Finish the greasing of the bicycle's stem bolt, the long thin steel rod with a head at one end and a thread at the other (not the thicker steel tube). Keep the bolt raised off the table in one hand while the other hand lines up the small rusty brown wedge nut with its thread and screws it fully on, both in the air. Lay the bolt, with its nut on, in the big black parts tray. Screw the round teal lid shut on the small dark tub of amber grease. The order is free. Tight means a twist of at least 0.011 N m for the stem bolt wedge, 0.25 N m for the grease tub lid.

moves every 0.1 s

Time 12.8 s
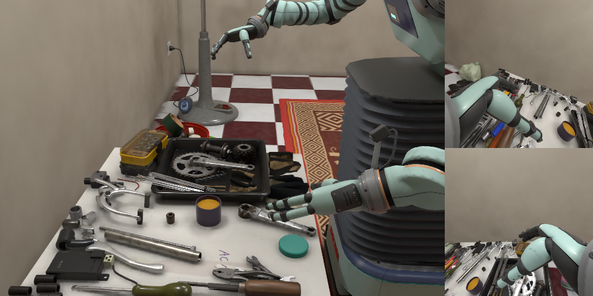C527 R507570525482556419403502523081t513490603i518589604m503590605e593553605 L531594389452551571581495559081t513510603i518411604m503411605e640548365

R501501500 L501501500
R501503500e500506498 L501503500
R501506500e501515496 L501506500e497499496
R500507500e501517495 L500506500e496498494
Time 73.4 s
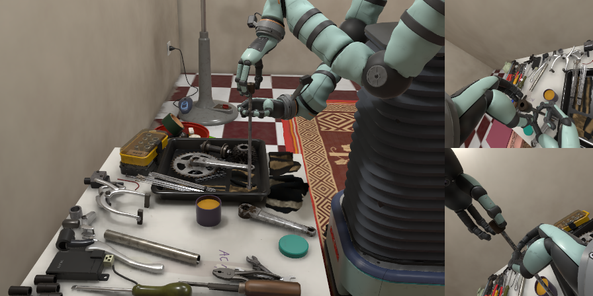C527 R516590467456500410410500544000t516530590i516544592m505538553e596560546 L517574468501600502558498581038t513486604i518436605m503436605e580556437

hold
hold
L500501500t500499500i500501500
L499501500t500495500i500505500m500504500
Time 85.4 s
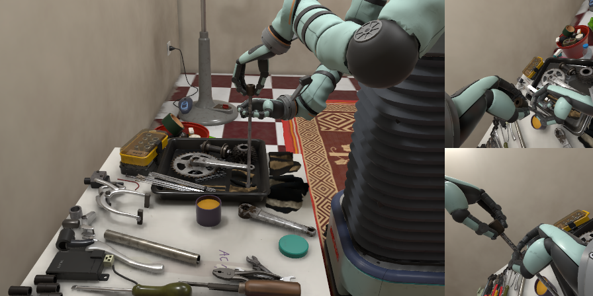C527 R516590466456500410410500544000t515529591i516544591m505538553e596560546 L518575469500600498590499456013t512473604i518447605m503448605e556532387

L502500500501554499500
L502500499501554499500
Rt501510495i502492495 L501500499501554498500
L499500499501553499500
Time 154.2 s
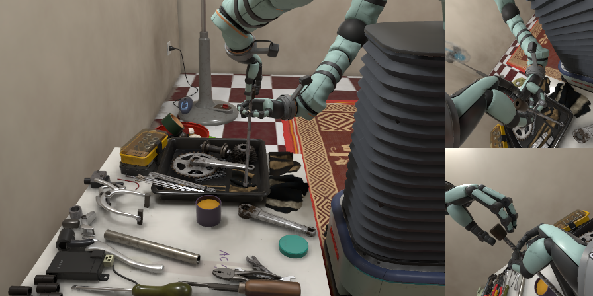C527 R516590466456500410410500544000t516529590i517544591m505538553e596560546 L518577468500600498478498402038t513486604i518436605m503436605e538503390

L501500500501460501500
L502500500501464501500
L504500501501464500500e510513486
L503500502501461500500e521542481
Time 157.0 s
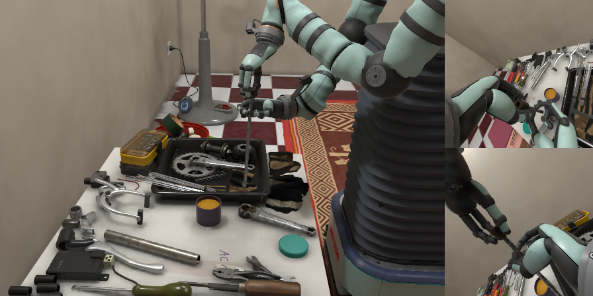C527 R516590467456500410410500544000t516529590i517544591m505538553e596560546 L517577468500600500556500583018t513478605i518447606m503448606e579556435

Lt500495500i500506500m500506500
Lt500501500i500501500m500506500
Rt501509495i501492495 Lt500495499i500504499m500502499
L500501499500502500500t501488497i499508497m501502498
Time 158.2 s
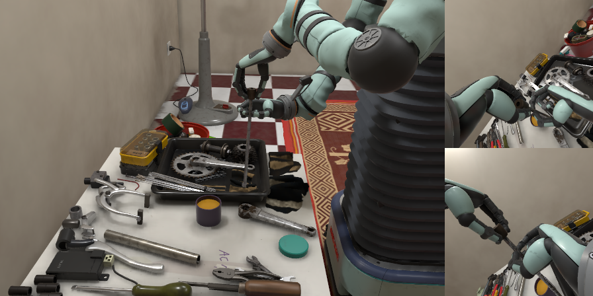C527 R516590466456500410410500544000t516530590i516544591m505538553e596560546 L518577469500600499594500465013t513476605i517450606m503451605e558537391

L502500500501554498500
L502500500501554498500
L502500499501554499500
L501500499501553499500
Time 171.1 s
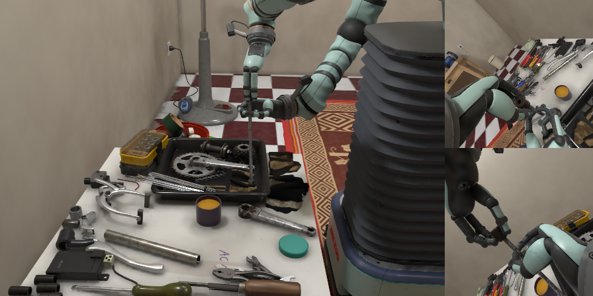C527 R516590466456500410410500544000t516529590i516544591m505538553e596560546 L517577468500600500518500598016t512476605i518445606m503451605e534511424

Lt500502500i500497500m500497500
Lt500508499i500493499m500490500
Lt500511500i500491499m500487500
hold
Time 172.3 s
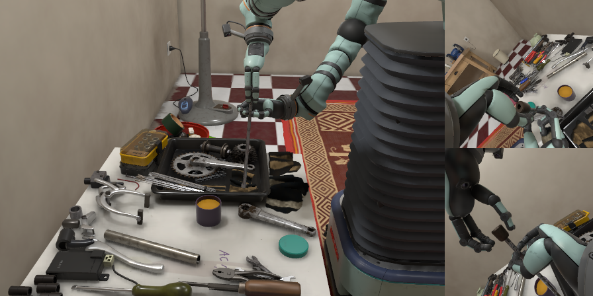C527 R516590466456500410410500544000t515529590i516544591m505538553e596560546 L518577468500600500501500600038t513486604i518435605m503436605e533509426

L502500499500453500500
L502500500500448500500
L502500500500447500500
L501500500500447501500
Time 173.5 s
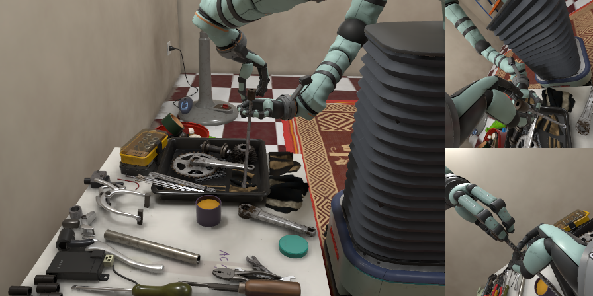C527 R516590466456500410410500544000t515529590i516544591m505538553e596560546 L518577469500600498431499427038t513486604i518435605m503436605e536507398

L501501500501447501500e510488463
L500500500501451501500
L501500500501457501500
L502500500501461501500e502486489
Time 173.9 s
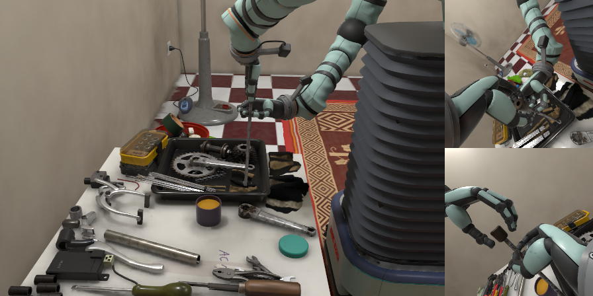C527 R516590466456500410410500544000t515529590i516544591m505538553e596560546 L518578468501600498499498400038t513486604i518435605m503436605e539500387

L504500502501462500500e512516484
L503500502501459501500e522541483
L499500500500455502500
L498500499500450502500
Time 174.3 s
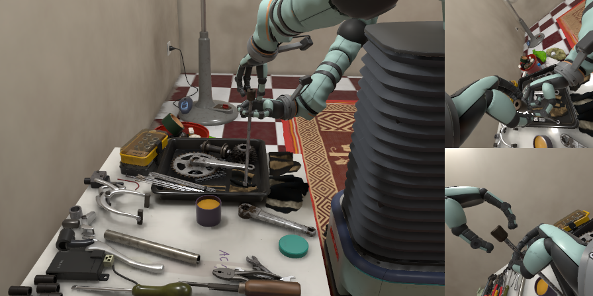C527 R516590466456500410410500544000t515529590i516544591m505538553e596560546 L518578469502600499558498419038t513486604i518435605m503436605e546512381

L499500500500447502500
L499499501499446503500
L500499500499446502500
Rt501510495i502493496 L500499499499447502500e512540542
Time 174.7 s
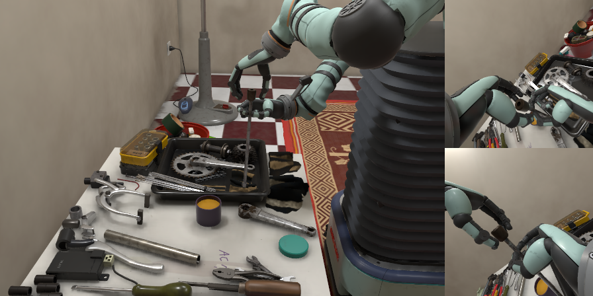C527 R516590466456500410410500544000t515529590i516544591m505538553e596560546 L517577469502600501599498486038t513486604i518435605m503436605e551530391

L501500499498447502500
L500499501498447502500e537553562
L500499502498449502500e561557578
Ri496493495 L501500499498455501500e566542584
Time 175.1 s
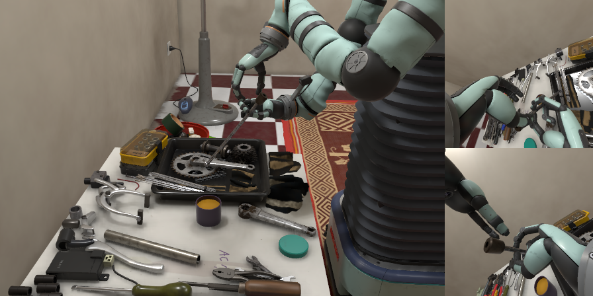C527 R516590466456500410410500544000t513531589i522543592m505538553e596560546 L516577469501600502579498561038t513486604i518435605m503436605e567552417

L504502497497466501500
L504503498497483501500
hold
L500500498
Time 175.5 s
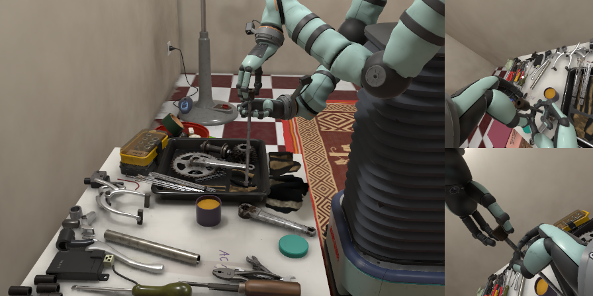C527 R516590467456500410410500544000t515531589i516545592m505538553e596560546 L517577468501600500556499583038t513486604i518435605m503436605e579556435

hold
hold
Lt500498500i500502500m500501500
Rt503508496 Lt500495500i500505500m500505500
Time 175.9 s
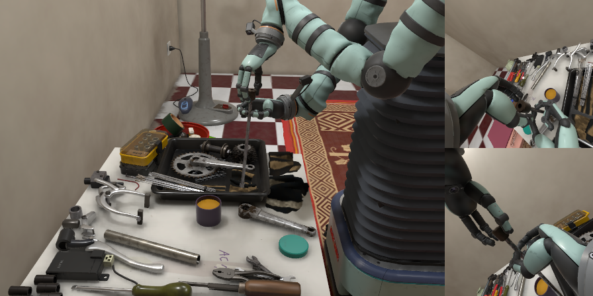C527 R516590467456500410410500544000t515531589i516545592m505538553e596560546 L517577468500600500556500583038t513486604i518436605m503436605e579556435

L501501500i500505500
Lt499495500i500505500m500505500
Lt499496500i500506500m500505500
Lt500496500i500506500m500505500
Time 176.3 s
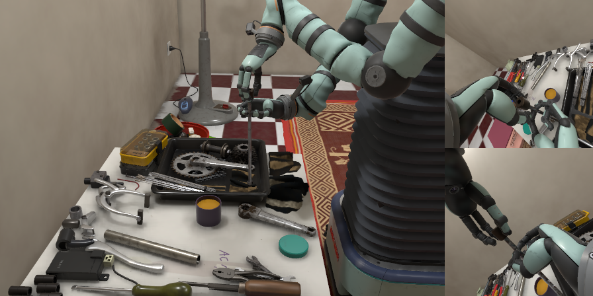C527 R516590467456500410410500544000t516531589i516545592m505538553e596560546 L517577468500600500556500583026t513480604i518442606m503442605e579556435

Lt500496500i500506500m500505500
Lt500496500i500506500m500505500
Lt500496500i500506500m500505500
Lt500501500i500501500m500505500
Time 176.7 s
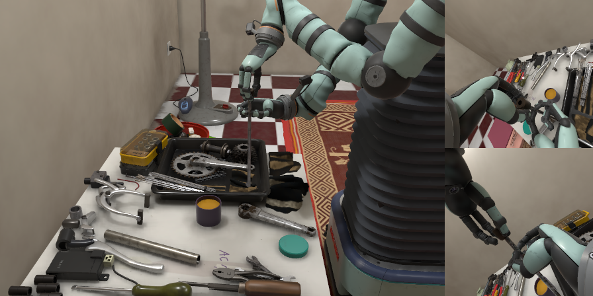C527 R516590467456500410410500544000t516531589i516545592m505538553e596560546 L517577468500600500556500583017t513477605i518448606m503448605e579556435

Lm500505500
Li500499499m500505500
Lm500505500
Lt500499500m500505500
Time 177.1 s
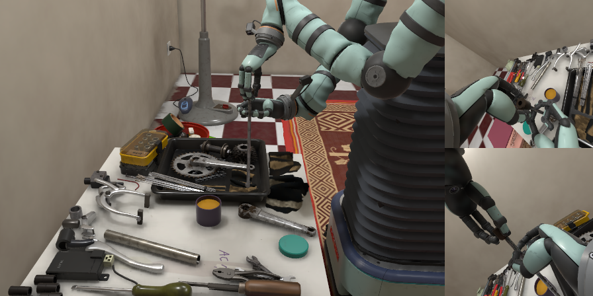C527 R516590467456500410410500544000t516531589i516545592m505538553e596560546 L517577468500600500556500583016t512479605i518447605m503454605e579556435

Rt501507497 Lt500496499i500503499m500500499
Lt501490498i499506499m500501499
hold
L500501500t501491498i499506498m501502499
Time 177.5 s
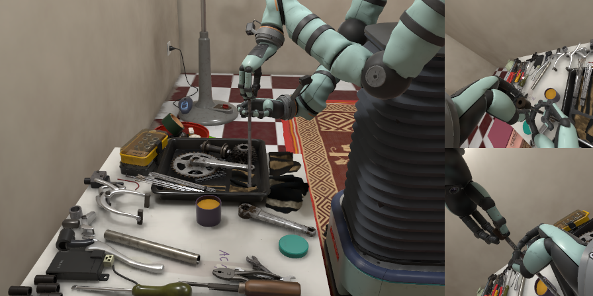C527 R516590467456500410410500544000t516531589i516545592m505538553e596560546 L517577468500600500556500583013t513476604i518448606m503455605e579556435

Lt501491497i500508497m501503498
Lt501490497
Lt501489497
Li499508498
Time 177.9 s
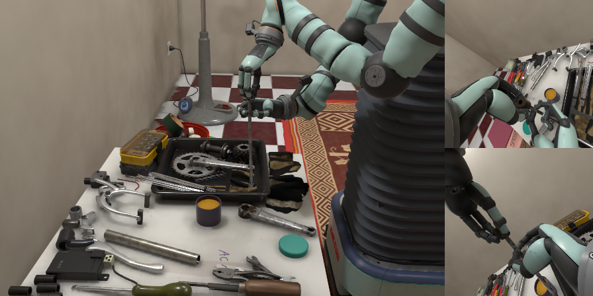C527 R516590467456500410410500544000t516531589i516545592m505538553e596560546 L517578468500600500556500583012t513476604i518448605m504455604e578556435

hold
Lt501488497
L501501500500501500500i500509497
Ri502490494 L500501500500513500500m500503499e496501485
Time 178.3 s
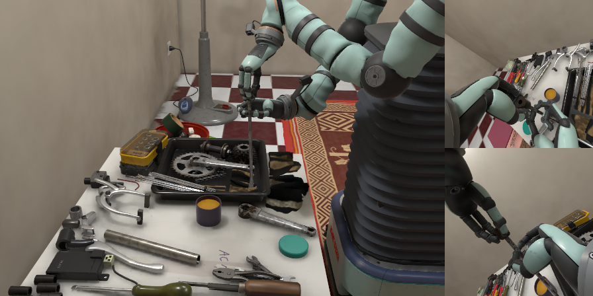C527 R516590467456500410410500544000t516531589i516545592m505538553e596560546 L517578468500600499557500582012t513476604i518448606m504455604e578556434

L500500501500528500500e488500464
L500500501501540500500t502486496i499510496
L500501501501549500500t502485496i499511496m500504498
L501501500500553499500
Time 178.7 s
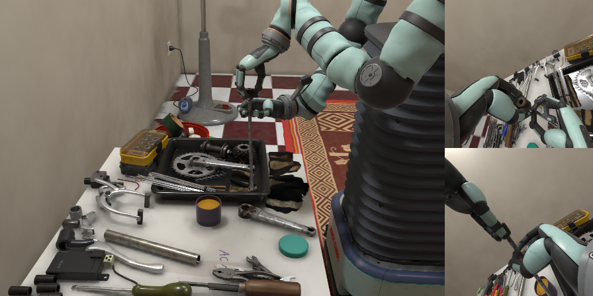C527 R516590467456500410410500544000t516530590i516545592m505538553e596560546 L517578469499600499592501539011t512476604i518449605m504455605e568552411

L502501500500554498500
L502500500501554498500
L502500500501554499500e479453454
L502500500501554499500
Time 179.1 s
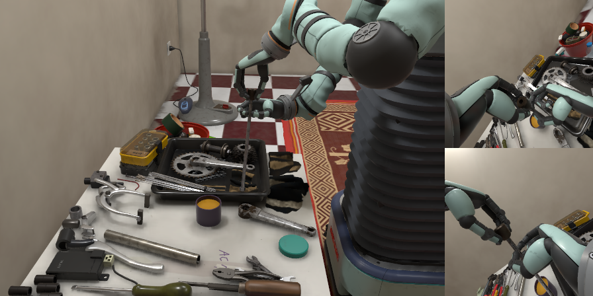C527 R516590466456500410410500544000t515530590i516544592m505538553e596560546 L517578469500600498591500459010t512475604i518448605m504456604e555533387

L502500500501554498500
L502500499501553498500m500502500
L502500499502552499500
L500500499501550499500
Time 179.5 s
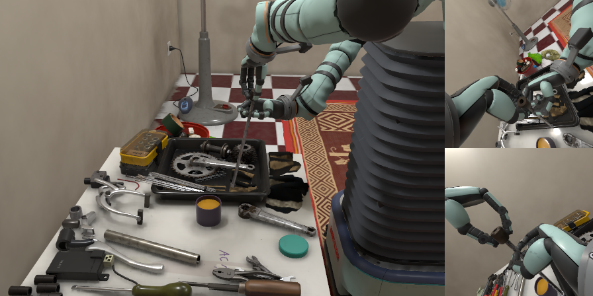C527 R516590466456500410410500544000t515529590i516544591m505537553e596560546 L518578469500600498533499406010t512475604i518448605m503456604e548514381

L499499499500549499500
L500499500501551498500
L501499501501553498500
L502500501501554499500
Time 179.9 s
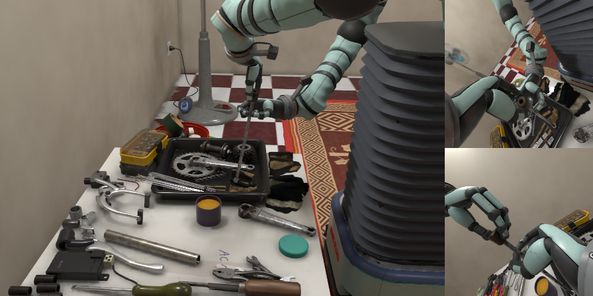C527 R516590466456500410410500544000t515529590i516544591m505537553e596560546 L518578468500600499458499409010t512475604i518448605m503456605e541512390

L502500501501554499500t504486495i499512495m500501499
L501500500500554499500
L501500500499554500500
L501500500499554500500
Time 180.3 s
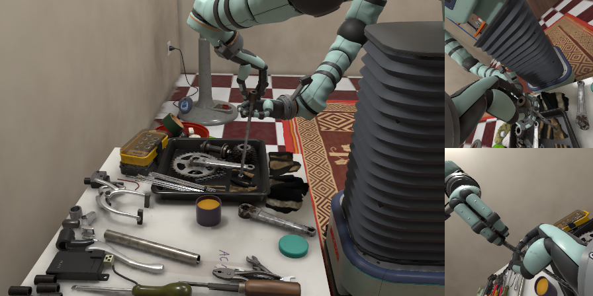C527 R516590466456500410410500544000t515529590i516544591m505537553e596560546 L518578468500600500405500468010t513475604i519448605m503456604e536513408

L501499500499554500500
L500499500499554500500
L500500500499554500500
L500500500499554500500e498492524
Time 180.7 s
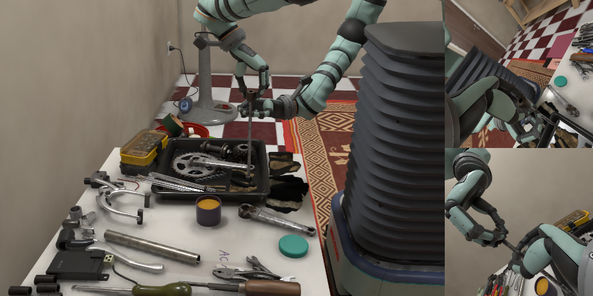C527 R516590466456500410410500544000t516529590i516544591m505537553e596560546 L518578468500600501412500547010t513474604i519448605m503456604e534511424

L500500500499554501500
L500500500499553501500
L500500500500553500500e501500501
Rt500510495 L500500500500549500500t503487496i498514495
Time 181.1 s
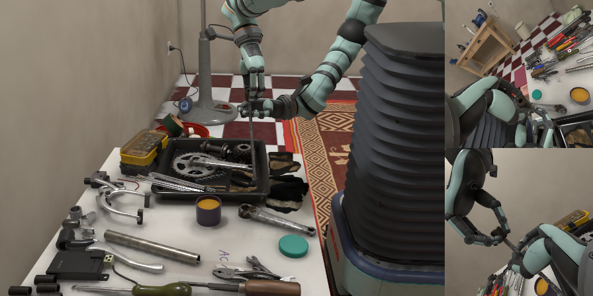C527 R516590467456500410410500544000t516529590i516544591m505537553e596561546 L518578468500600500475500597010t513474604i519448605m503456604e534510427

L500500500499542500500e501503491
L500501500499528500500
L500500500500512501500
hold
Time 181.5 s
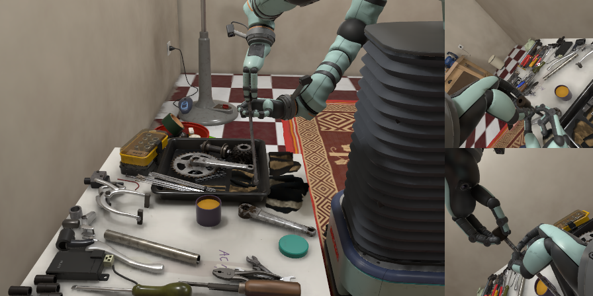C527 R516590466456500410410500544000t516529590i516544591m505537553e596560546 L517578468500600500518500598010t513474604i518448605m503457604e534512424

hold
Lt501491498i499510497m501500500
Lt500497499i500503499m501500500
Lt500501500i500499500m500499500
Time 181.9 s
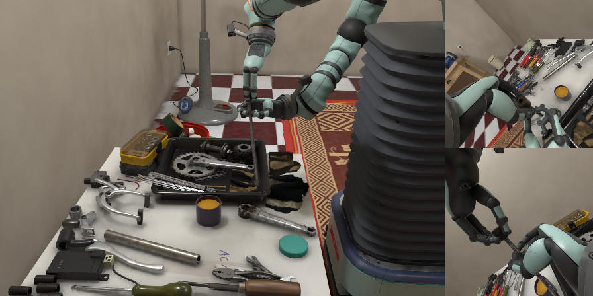C527 R516590466456500410410500544000t516529590i516544591m505537553e596560546 L517578468500600500518500598011t513475604i518447606m504456604e534512423

Lt500501500i500498500m499498500
Lt500502500i500498500m499498500
Lt500502500i500498500m500497500
Lt500506500i500495500m500491500
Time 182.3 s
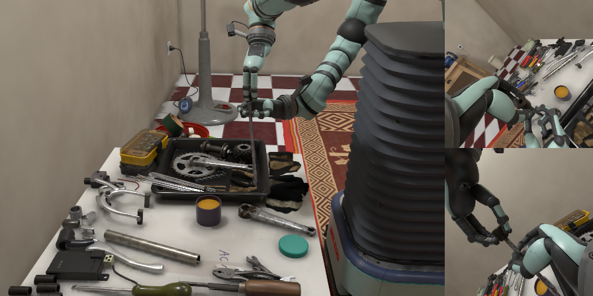C527 R516590467456500410410500544000t516529590i516544591m505537553e596560546 L517578468500600500518500598017t513478604i518444606m503453604e534512424

Lt500511500i500490499m500482500
Li500492500m500483500
Lt500505501m500488501
Lt500501500
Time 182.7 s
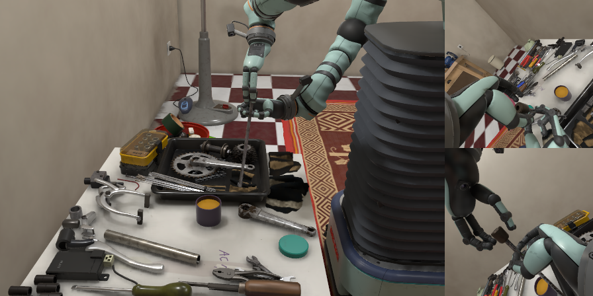C527 R516590466456500410410500544000t514529590i516544591m505537553e596560546 L517578468500600500518500598039t513487604i518435606m503435605e534512424

Lm500499501
Lt500499500
hold
L501500500500496500500
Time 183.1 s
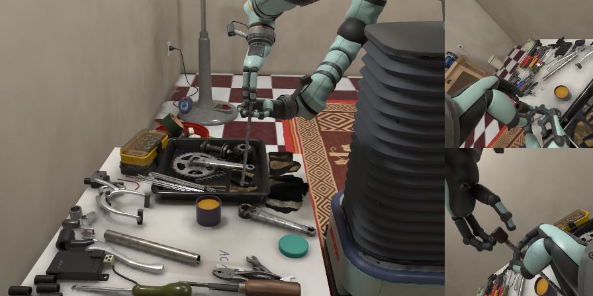C527 R516590466456500410410500544000t514529590i516544591m505537553e596560546 L517578468500600500517500599038t513486604i518435606m503435606e534512424

L501500500500483500500
L501501500500468500500
L501501499500456500500
L502500499500450500500
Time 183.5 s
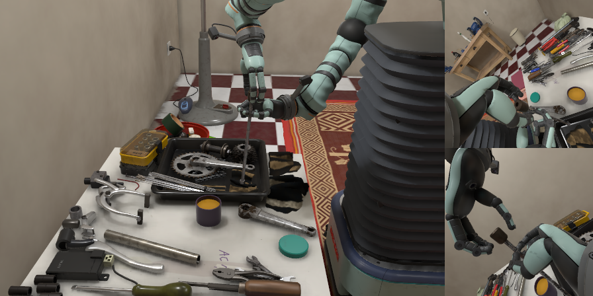C527 R516590467456500410410500544000t514529590i516544591m505537553e596560546 L518578468500600500464500593038t513486604i518435606m503435606e533508428

L502500500500448500500
L501500500500447500500
L501500500500447500500
L502500500501447500500
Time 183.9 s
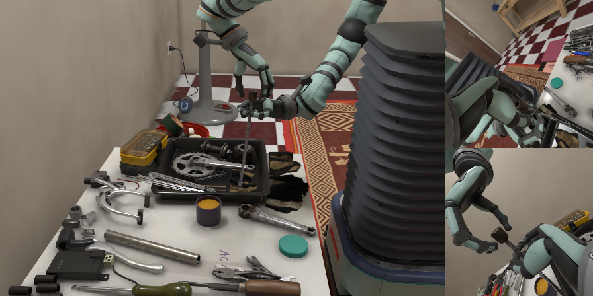C527 R516590467456500410410500544000t514529590i516544591m505537553e596560546 L518578468500600499408500538038t513486604i518435606m503435606e532507425

L502501499501447500500
L501501500500447500500e501501463
L501501500500447500500
L501500500501447500500
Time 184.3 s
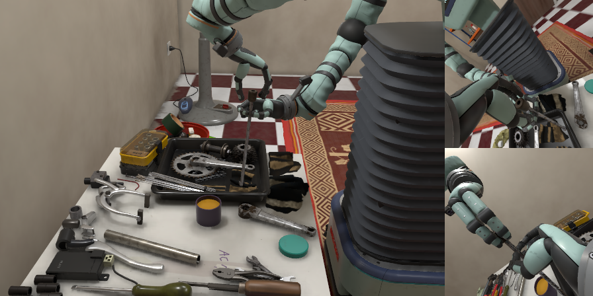C527 R516590467456500410410500544000t514529590i516544591m505537553e596561546 L518578468500600499409500459038t513486604i518435606m503435606e533508410

Ri502493495 L501500500501447501500e510498454
L501501500501447501500
L501501500501447501500
L501501500501449501500e508484469
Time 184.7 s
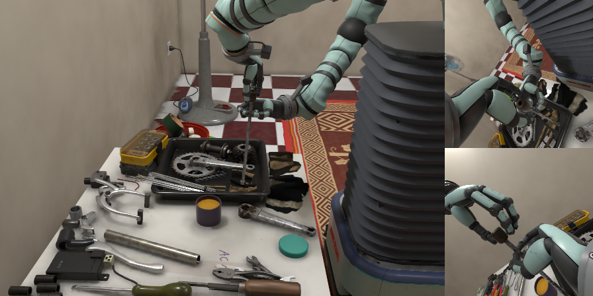C527 R516590466456500410410500544000t514529590i516544591m505538553e596560546 L518578469500600498467498405038t513486604i518435606m503435606e538506392

L501501500501455501500
L501500500501461501500
L504500501501464500500e505499488
L504500501501462500500e518532481
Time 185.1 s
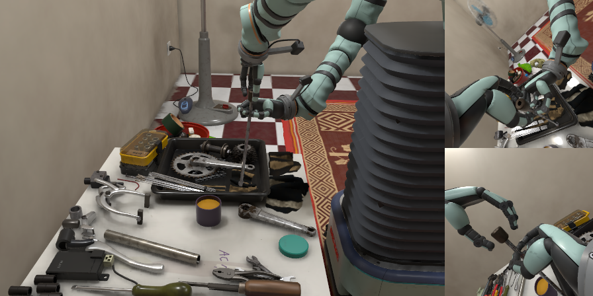C527 R516590466456500410410500544000t514529590i516544591m505538553e596560546 L518578469501600499527498404038t513486604i518435606m503435606e540499385

L501500501500458501500e522545484
L499500500500454502500
L499500500500449502500
L499500500500446502500
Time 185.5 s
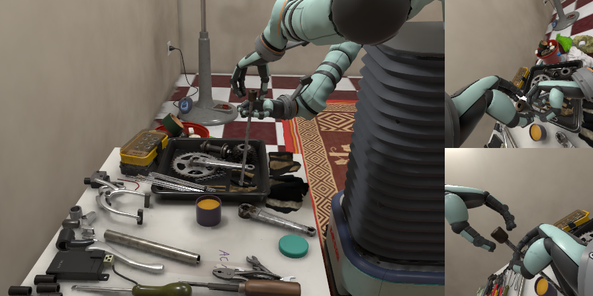C527 R516590466456500410410500544000t514529590i516544591m505538553e596560546 L517578469502600500584499446038t513486604i518435606m503435606e548518383

L499500499499446502500
L500500499499447502500e509539537
L501501499499446501500
L501500500498447501500
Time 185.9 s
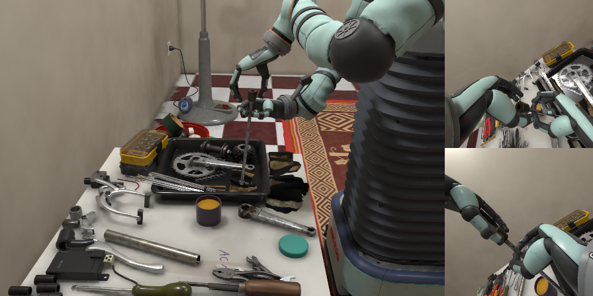C527 R516590466456500410410500544000t514529590i516544591m505538553e596561546 L517578468501600502597499525038t513486604i518435606m503435606e553536397

L500499502498447501500e548557569
L500499501498452502500e566554581
L503502498498459501500e563532580
L505504497498473500500
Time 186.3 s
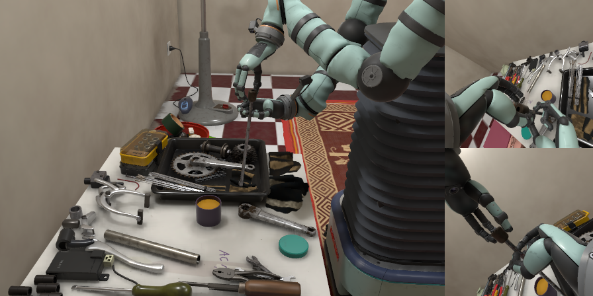C527 R516590467456500410410500544000t514529590i516544591m505538553e596560546 L517577469500600502560498580038t513486604i518435606m503435606e575556430

L504503498497489500500
hold
hold
L501501500t500499500i500502500m500502500
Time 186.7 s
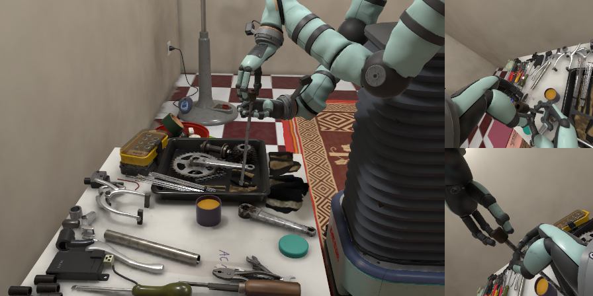C527 R516590466456500410410500544000t514529590i516544591m505538553e596560546 L517578468500600499556500583038t513486604i518435606m503435606e579556435

Lt500495500i500506500m500506500
L502502500
Lt500495500i500506500m500506500
Lt500496500i500506500m500506500
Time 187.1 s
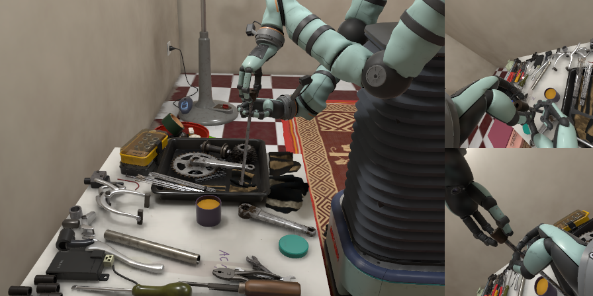C527 R516590467456500410410500544000t514529590i516544591m505538553e596560546 L517578468500600499556501583027t513481605i518442606m503442606e579556435

Lt500496500i500506500m500506500
Lt500496500i500506500m500506500
Lt500495500i500506500m500506500
Lt500495500i500506500m500506500
